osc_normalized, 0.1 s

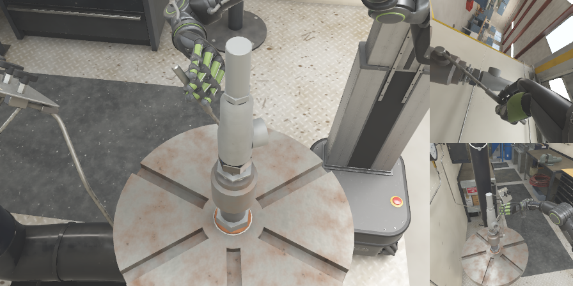R 442 -531 308, 96 -25 -15, 29 84 46, 8, tips 17 46 110, 25 76 114, 7 63 115, -11 68 112, -28 76 99. Camera 911 -417 868, -56 -9 -83, -14 99 -2

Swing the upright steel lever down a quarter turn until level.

[-0.001, -0.083, -0.071, 0.161, -0.009, 0.011, 1.00, -0.006, -0.008, 0.006, 0.006, -0.009, 0.001, 0.002, -0.011, -0.004, 0.000, -0.007, -0.005, 0.000, 0.000, 0.000]
